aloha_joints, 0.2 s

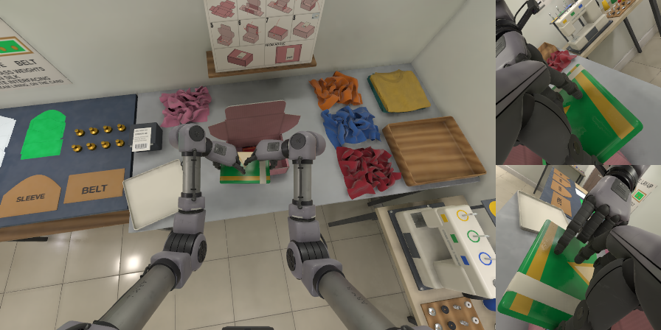R joints 19 -11 92 40 -98 -67, 493 -42 951, -1 25 -97, 15 96 24, 59, tips 15 -4 124, 25 96 125, 5 44 74, -11 40 66, -27 38 60. L joints 22 -10 88 41 -110 -80, 476 62 948, -3 -18 -98, 16 97 -18, 59, tips 15 4 125, 25 -96 126, 5 -44 74, -11 -40 66, -27 -38 60. Torso joints 567. Base. Head 0 69. Camera 216 0 1654, 36 0 -93, 0 -100 0
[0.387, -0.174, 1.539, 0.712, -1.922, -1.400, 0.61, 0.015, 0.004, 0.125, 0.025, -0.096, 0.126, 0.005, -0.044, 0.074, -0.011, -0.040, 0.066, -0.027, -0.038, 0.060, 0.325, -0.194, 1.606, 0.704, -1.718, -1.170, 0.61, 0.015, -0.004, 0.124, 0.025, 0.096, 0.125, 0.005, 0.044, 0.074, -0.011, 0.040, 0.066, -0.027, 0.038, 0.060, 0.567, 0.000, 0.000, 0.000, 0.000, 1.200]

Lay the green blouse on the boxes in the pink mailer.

[0.389, -0.177, 1.536, 0.714, -1.921, -1.403, 0.45, 0.014, -0.012, 0.126, 0.025, -0.096, 0.126, 0.005, -0.044, 0.074, -0.012, -0.040, 0.065, -0.027, -0.037, 0.060, 0.324, -0.198, 1.606, 0.708, -1.714, -1.169, 0.46, 0.017, 0.012, 0.126, 0.025, 0.096, 0.125, 0.005, 0.043, 0.074, -0.011, 0.040, 0.067, -0.027, 0.038, 0.060, 0.567, 0.004, -0.013, 0.016, -0.002, 1.200]
